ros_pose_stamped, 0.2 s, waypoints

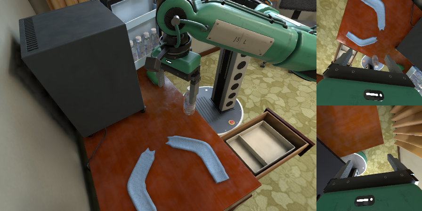R 471 -430 989, 0 0 -100, 0 -100 0, 110. L 522 528 1155, 0 1 -100, 48 -88 0, 101. Base. Camera 655 862 1498, -15 -65 -75, -94 32 -9
right_pose: {position: {x: 0.4709, y: -0.4303, z: 0.9887}, orientation: {x: -1.000, y: 0.000, z: 0.001, w: 0.000}}
right_gripper: {position: 0.1100}
left_pose: {position: {x: 0.5223, y: 0.5283, z: 1.1548}, orientation: {x: -0.969, y: -0.247, z: -0.002, w: 0.003}}
left_gripper: {position: 0.1010}
base: {forward: 0.0000, left: 0.0000, turn_left: 0.000}

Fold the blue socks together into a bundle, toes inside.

right_pose: {position: {x: 0.4709, y: -0.4302, z: 0.9889}, orientation: {x: -1.000, y: 0.000, z: 0.001, w: 0.001}}
left_pose: {position: {x: 0.5344, y: 0.5241, z: 1.1219}, orientation: {x: -0.938, y: -0.347, z: -0.001, w: 0.003}}
left_gripper: {position: 0.0940}
